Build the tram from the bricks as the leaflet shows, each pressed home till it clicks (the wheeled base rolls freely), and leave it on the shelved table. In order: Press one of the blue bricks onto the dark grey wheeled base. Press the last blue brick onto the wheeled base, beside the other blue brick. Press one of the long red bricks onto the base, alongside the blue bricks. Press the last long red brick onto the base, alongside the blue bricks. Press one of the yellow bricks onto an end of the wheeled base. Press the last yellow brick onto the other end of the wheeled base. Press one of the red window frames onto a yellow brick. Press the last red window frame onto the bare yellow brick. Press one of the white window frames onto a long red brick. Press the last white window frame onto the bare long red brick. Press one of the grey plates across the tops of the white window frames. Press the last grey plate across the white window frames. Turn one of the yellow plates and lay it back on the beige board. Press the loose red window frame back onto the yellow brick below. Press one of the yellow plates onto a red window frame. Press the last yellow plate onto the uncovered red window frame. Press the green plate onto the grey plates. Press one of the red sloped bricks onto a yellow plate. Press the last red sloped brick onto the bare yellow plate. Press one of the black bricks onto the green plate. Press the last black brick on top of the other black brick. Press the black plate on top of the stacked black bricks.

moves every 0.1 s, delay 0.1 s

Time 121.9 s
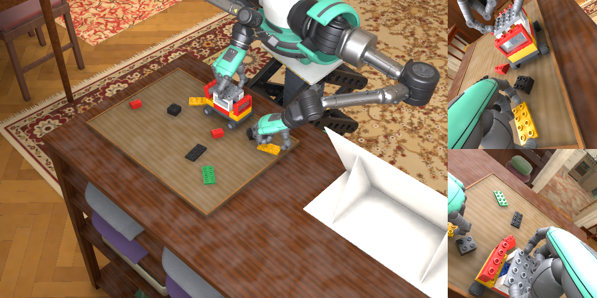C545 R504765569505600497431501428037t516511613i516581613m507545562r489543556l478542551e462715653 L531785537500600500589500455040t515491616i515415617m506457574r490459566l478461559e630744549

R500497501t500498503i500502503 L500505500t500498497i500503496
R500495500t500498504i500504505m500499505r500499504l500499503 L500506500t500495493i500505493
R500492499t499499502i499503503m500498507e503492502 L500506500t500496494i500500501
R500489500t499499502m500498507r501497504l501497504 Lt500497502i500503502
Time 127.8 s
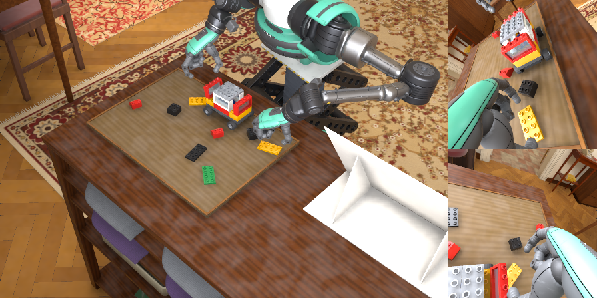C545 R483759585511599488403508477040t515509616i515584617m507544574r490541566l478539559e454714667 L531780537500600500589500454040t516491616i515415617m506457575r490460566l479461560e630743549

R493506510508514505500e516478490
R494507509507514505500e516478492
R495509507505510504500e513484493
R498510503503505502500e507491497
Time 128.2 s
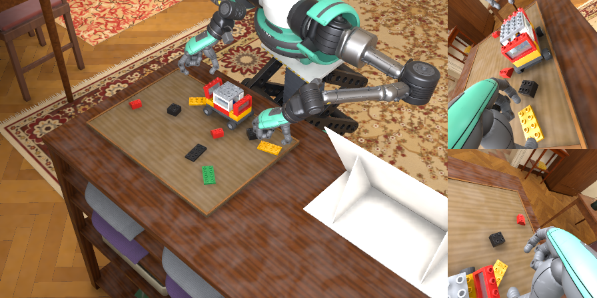C545 R480762589501600498400501499040t515509616i515584617m507544574r490541566l478539559e460705663 L531780537500600500589500454040t516491616i515415617m506457575r490460566l479461560e630743549

R499508501e504495499
Re502497500
hold
hold
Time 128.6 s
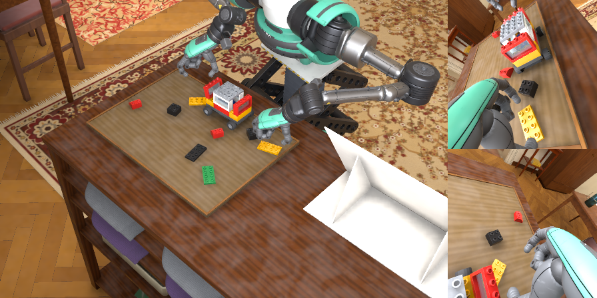C545 R479764590500600500400500502040t515509616i515584617m507544574r490541566l478539559e462703662 L531780537500600500589500454040t516491616i515415617m506457575r490460566l479461560e630743549

hold
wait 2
R500500501
hold
hold
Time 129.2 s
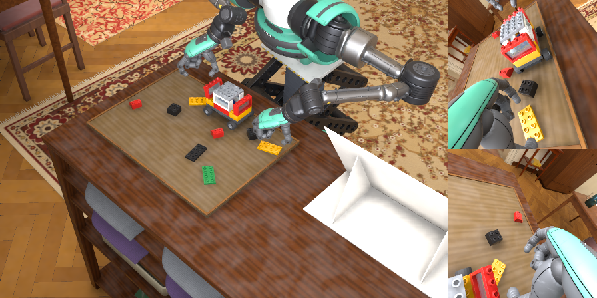C545 R479764590500600500400500501040t515509616i515584617m507544574r490541566l478539559e462703662 L531780537500600500589500454040t516491616i515415617m506457575r490460566l479461560e630743549

hold
R498508500
R496516500
R497524500
R498530500
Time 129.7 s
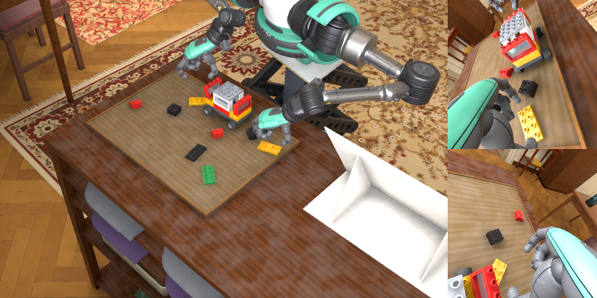C545 R478767590500600500400500502040t515509616i515584617m507544574r490541566l478539559e461705662 L531780537500600500589500454040t516491616i515415617m506457575r490460566l479461560e630743549

R500533500
R501533500
R502528499
R502523499e501506494
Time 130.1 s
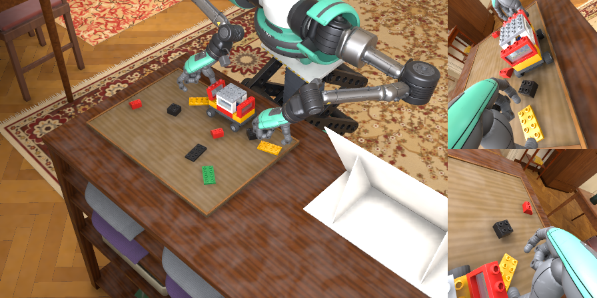C545 R478780590500600500400500501040t515509616i515584617m507544574r490541566l478539559e460711659 L531780537500600500589500454040t516491616i515415617m506457575r490460566l479461560e630743549

R501516499e501503496
R500509500t500502496i500497496e500501499
R500505500t500505493i500495493
R500504500t500501499i500496493
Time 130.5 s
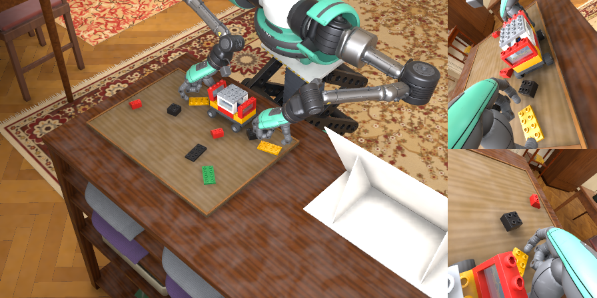C545 R479787590500600500400500501039t515509615i515583616m507544574r490541566l478539559e460713657 L531780537500600500589500454040t516491616i515415617m506457575r490460566l479461560e630743549

R500503500t500498503
Rt500503501i500498502r500500499
Rt500508497i500496501m500500498r500500497l501500498
Rm500500497
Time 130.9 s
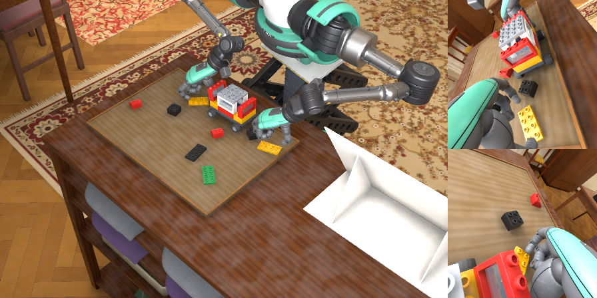C545 R479788589500600500400500501036t515511614i515579611m507544574r490541566l478539559e460714657 L531780537500600500589500454040t516491616i515415617m506457575r490460566l479461560e630743549

R500503501t500505497m500500497r500500497l501500497
Rt500505499m500500497r500501497
Rm500500497l500501498
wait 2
R500501500
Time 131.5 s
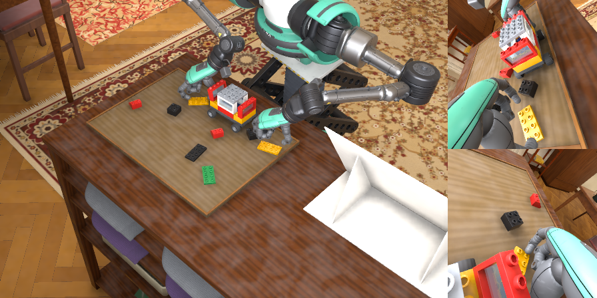C545 R479788590500600500400500501034t515512612i515579610m507544568r490541561l479540555e460714657 L531780537500600500589500454040t516491616i515415617m506457575r490460566l479461560e630743549

R500498500
R500491501
R500484501t501505499i501495498 L500499500t500502503i500498504
R501478500 L500490501t500505507i500498507
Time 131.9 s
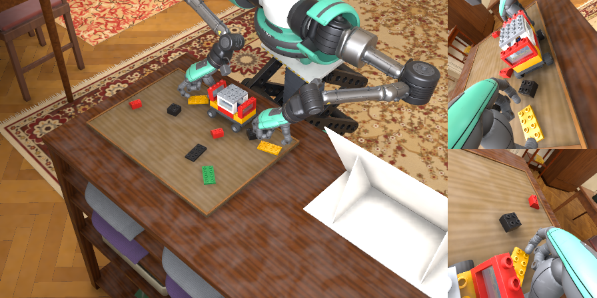C545 R479784590500600500400500501034t515513612i515579611m507544568r490541561l479540555e460712658 L531780537500600500589500454041t515491617i515414618m506457575r490460566l479461560e630743549

R501473500t501507499i501493498m500500498r500500498l500501498 L498479503501501499500t500504507i500499506
R500472500e504483508 L492471509503503497500t501501504i500498504
R499472501t500509499i501492498m500500497r500501497l500501498 L485467515505505495500t501500501
R500473500 L480468521506507494500t500501501
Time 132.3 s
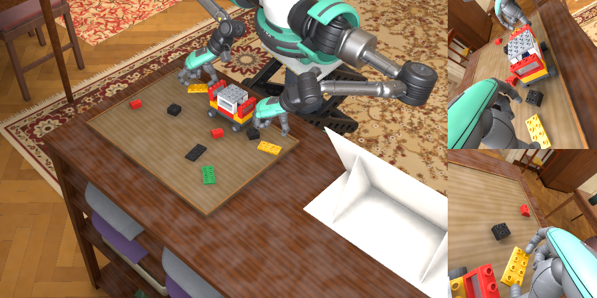C545 R479771590500600500400500501034t516512612i515579610m507544566r490542559l478541553e461706661 L528768541504600504587498450046t516495624i515411625m506457575r490460566l479461560e624741544

R501473500500499500500t500510498i501491497m500501498r500501498l500500498 L477471524507508494500
R502478500500497500500 L475476526508508493500t499501500
R503483499500495500500 L474481527509508493500
R505489497499490500500m500501498r500501499l500501499 L476488526509508493500
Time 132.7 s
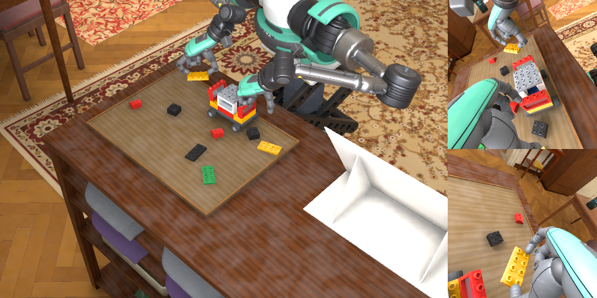C545 R479762589500600500400500498035t515512612i515579610m507545564r490542557l478541552e462703662 L520757551514598512581496441048t515496624i515410625m506457575r490460566l479461560e612736536

R508494495499485500500 L479495523508507494500e468487489
R510497494499482500500 L486502515505504497500e481491494
R511499495499482500500 L494505507503501499500
R510500495499482500500 L500506502
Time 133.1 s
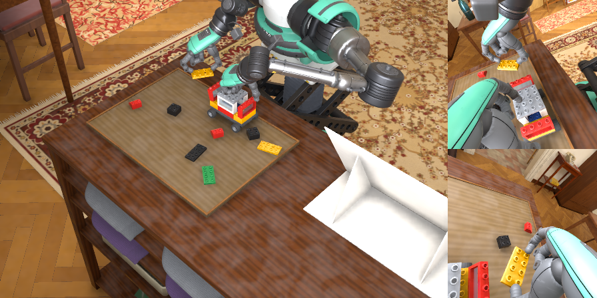C545 R483759587501600499404500473035t515512611i515579610m507545562r490543556l478542551e461703665 L512756560523595520575496434048t515496624i515410625m506457575r490460566l479461560e599731532

R510499494499482500500
R510500494499482500500 L500501500
R510500494498483501500e497500507
R510500495498483501500e497500507
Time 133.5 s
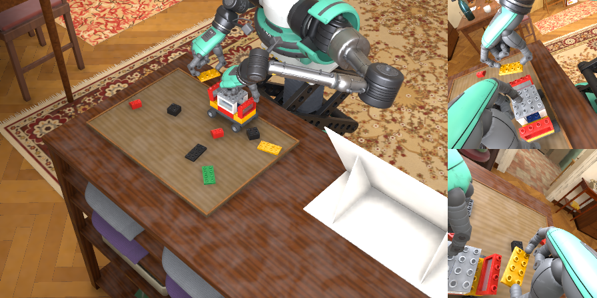C545 R487758584501600498413499451035t515512611i515579610m507545562r490543556l478542551e459704667 L512756560523595521575496434048t515496624i515410625m506457575r490460566l479461560e599731532

R509500495499483500500e496502507
R509500495499484500500
R508502496499486500500
R505505497499491500500
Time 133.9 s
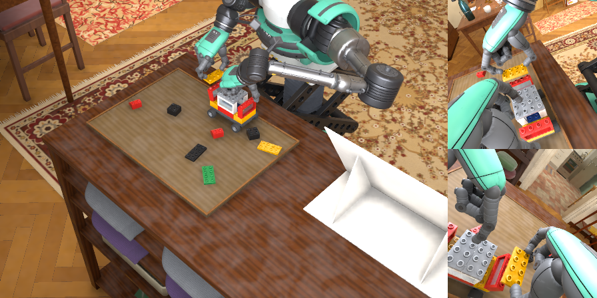C545 R491758582501600496428498431035t515512611i515579610m507545562r490543556l478542551e457705670 L512756560523595521575496434048t515496624i515410625m506457575r490460566l479461560e599731532

R502508499
R500507500
R500503500500500500500
hold
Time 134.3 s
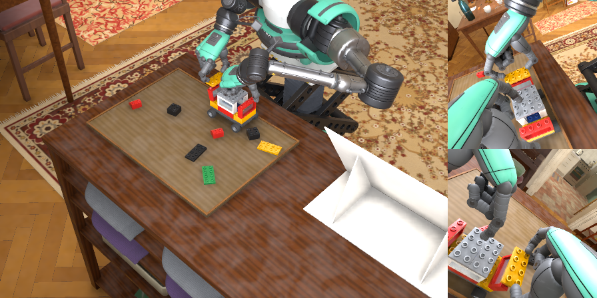C545 R492760581501600496432497427035t515512611i515579610m507545562r490543556l478542551e456707670 L512756559523595521575496434048t515496624i515410625m506457575r490460566l479461560e599731532

hold
R505503495500501498500 L507501496
R509505491499501497500 L512502492500501500500
R508508493 L510503494
R504511497500500499500 L504505498
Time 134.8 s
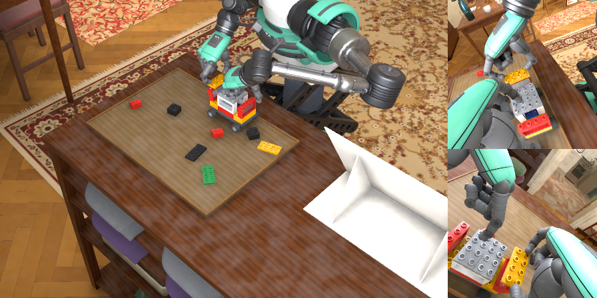C545 R494761579503600495431499427035t515512611i515579610m507545562r490543556l478542551e457707668 L515756558523595521575496434048t515496624i515410625m506457575r490460566l479461560e601732532

L500505500
R500504500 L499504501
R501503500
R501505500 L501502500
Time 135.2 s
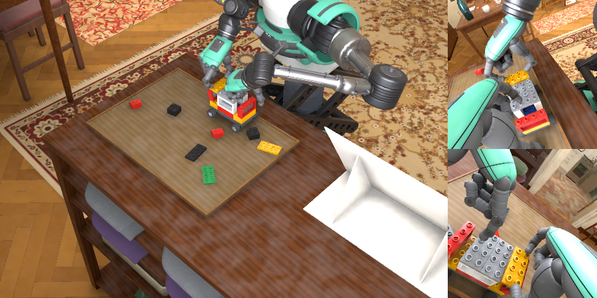C545 R495764578504600495431499427035t515512611i515579610m507545562r490543556l478542551e457709666 L516758557523595521575496434048t515496624i515410625m506457575r490460566l479461560e602733532

hold
L500501500
hold
hold
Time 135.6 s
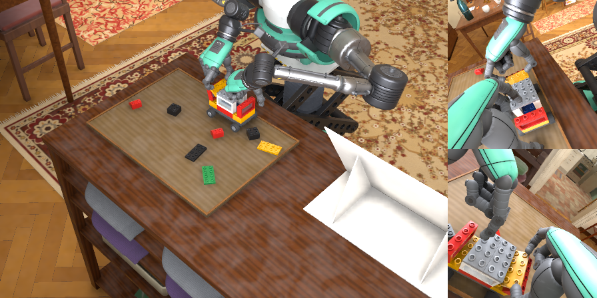C545 R495765578504600495431499427035t515513611i515579610m507545562r490543556l478542551e457709666 L516758557523595521575496434048t515496624i515410625m506457575r490460566l479461560e602733532

hold
R500500500
R499498501
R499496501
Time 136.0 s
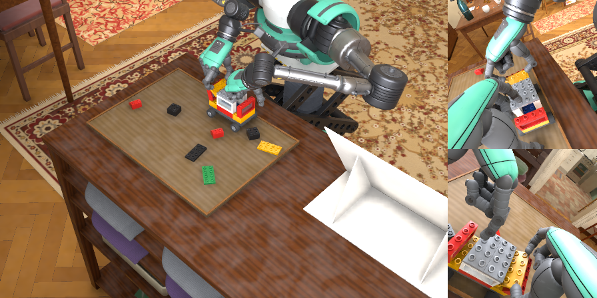C545 R495765578504600495431499427035t515513611i515579610m507545562r490543556l478542551e457709666 L516758557523595521575496434048t515496624i515410625m506457575r490460566l479461560e602733532

R500495501
R500494501
R500492501e503492503
R500490500
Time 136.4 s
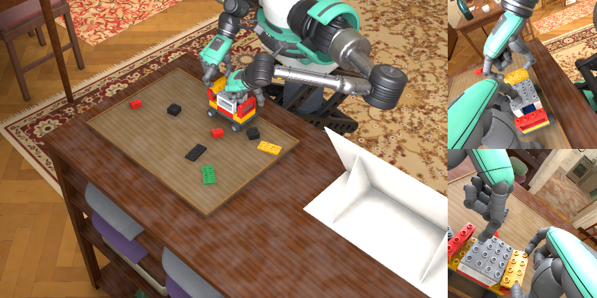C545 R495762579504600495431499427035t515513611i515579610m507545562r490543556l478542551e457707667 L516758557523595521575496434048t515496624i515410625m506457575r490460566l479461560e602733532

R500489500
R500491501
R500493501
R500496500
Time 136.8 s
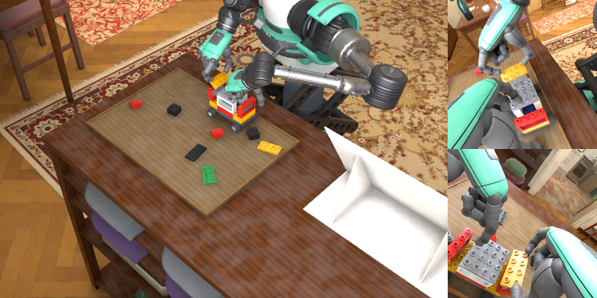C545 R495757579504600495431499427035t515513611i515579610m507545562r490543556l478542551e458706668 L516758557523595521575496434048t515496624i515410625m506457575r490460566l479461560e602733532

hold
hold
hold
R493501504
